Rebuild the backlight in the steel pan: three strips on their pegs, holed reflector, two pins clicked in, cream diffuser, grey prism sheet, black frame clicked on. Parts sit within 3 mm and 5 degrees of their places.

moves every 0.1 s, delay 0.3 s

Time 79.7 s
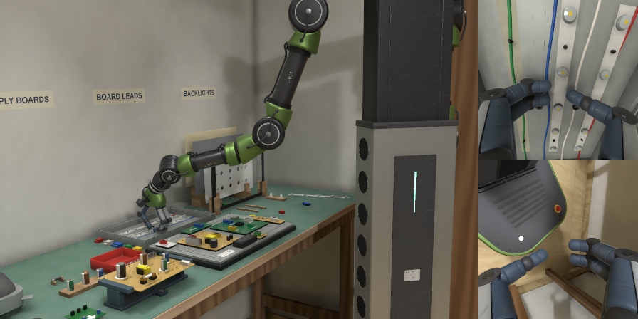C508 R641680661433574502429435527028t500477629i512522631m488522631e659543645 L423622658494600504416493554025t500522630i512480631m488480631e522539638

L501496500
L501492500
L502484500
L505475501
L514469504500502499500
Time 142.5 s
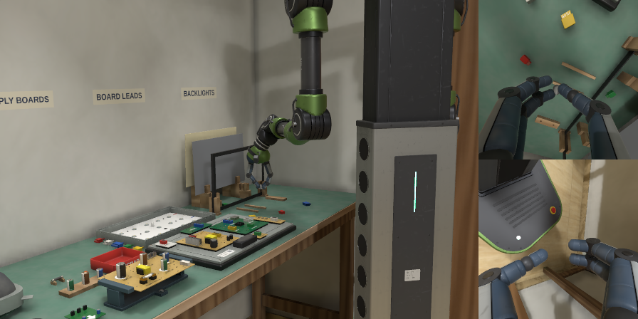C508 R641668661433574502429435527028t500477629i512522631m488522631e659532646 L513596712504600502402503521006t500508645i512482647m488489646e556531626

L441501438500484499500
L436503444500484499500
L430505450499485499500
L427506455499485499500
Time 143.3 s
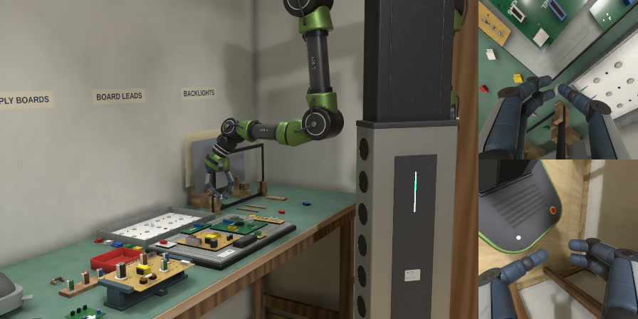C508 R641668661433574502429435527028t500477629i512522631m488522631e659532646 L475598676507600505401508486006t500508645i512482647m488489646e560532630

L424517468499489500500
L428520473499490500500
L441523479500493500500
L456524485500495500500
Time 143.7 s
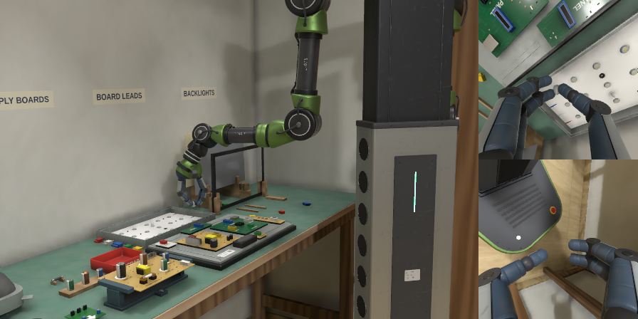C508 R641668661433574502429435527028t500477629i512522631m488522631e659532646 L451602664508600506404509472006t500508645i512482647m488489646e544532637

L474521491
L487516496
L496509498
hold
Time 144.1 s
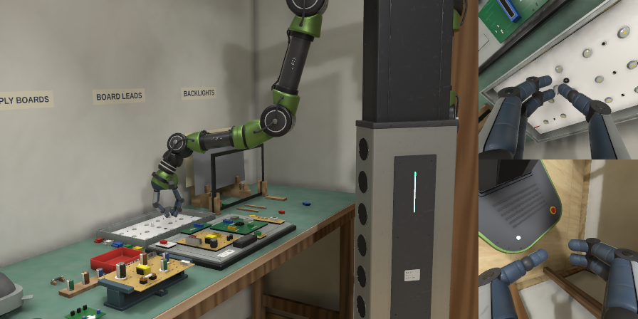C508 R641668661433574502429435527028t500477629i512522631m488522631e659532646 L435610658508599506407510466006t500508645i512482647m488489646e527528641

hold
hold
hold
hold
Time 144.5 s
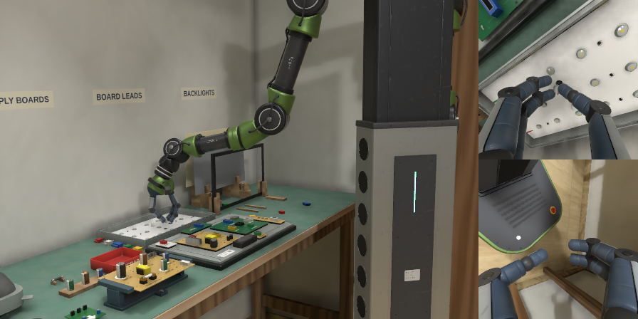C508 R641668661433574502429435527028t500477629i512522631m488522631e659532646 L434612658508600506407509465006t500508645i512482647m488489646e525528641

hold
L502499500
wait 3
L500502500
L500505500
L499508501
L499510501
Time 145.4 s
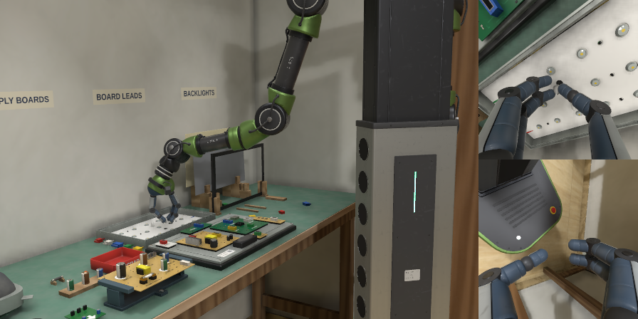C508 R641668661433574502429435527028t500477629i512522631m488522631e659532646 L434612658508600506407509465006t500508645i512482647m488489646e526528641

L499510501
L500509500
L501506500
L501503500
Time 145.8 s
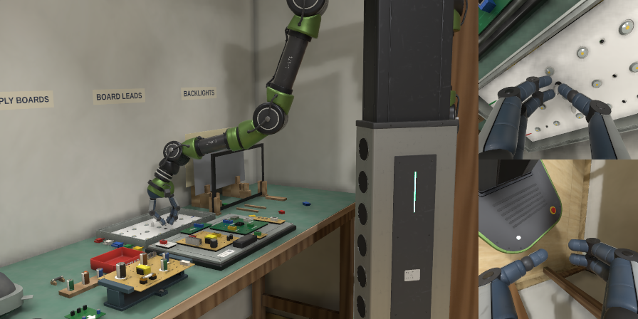C508 R641668661433574502429435527028t500477629i512522631m488522631e659532646 L433615659508600506407509465006t500508645i512482647m488489646e524527642

L501501500
hold
hold
Lt500497499m500505498
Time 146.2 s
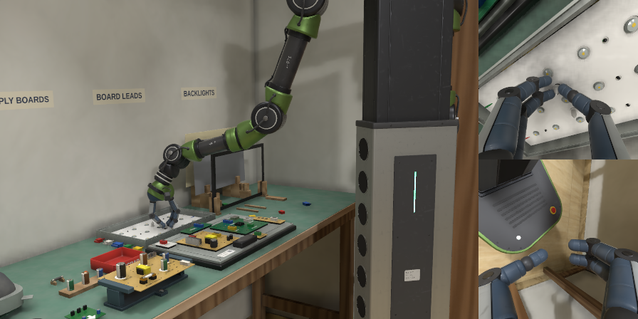C508 R641668661433574502429435527028t500477629i512522631m488522631e659532646 L433617659508600506407509465006t500508645i512482647m488489646e523527642

Lt500499500m500502500
Lt500501500i500499500m500499500
Lt500502500i500497500m500498500
Lt500503500i500496500m500497500
Lt500504500i500495500m500496500
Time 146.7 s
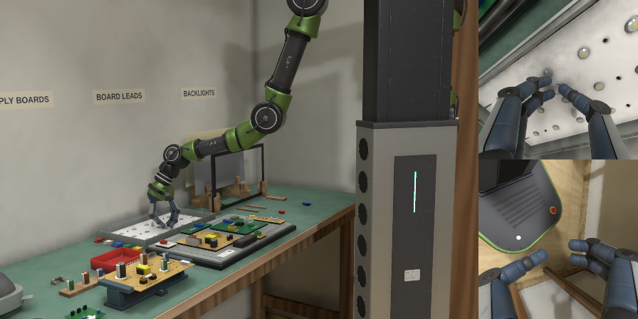C508 R641668661433574502429435527028t500477629i512522631m488522631e659532646 L433617659508600506407509465007t500509645i512482647m488488646e523527642

Lt500510500m500495500
Li500501500
Li500503500m500497500
hold
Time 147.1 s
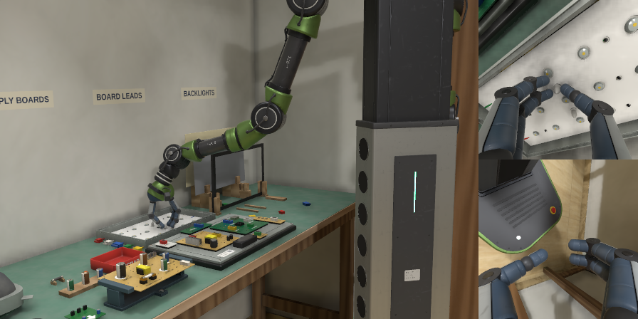C508 R641668661433574502429435527028t500477629i512522631m488522631e659532646 L433617659508600506407509465017t500514645i512477647m488484646e523527642

Li500502500
Lm500499500
L501497499
L501491499
L502486500499499501500
L506484503498499503500
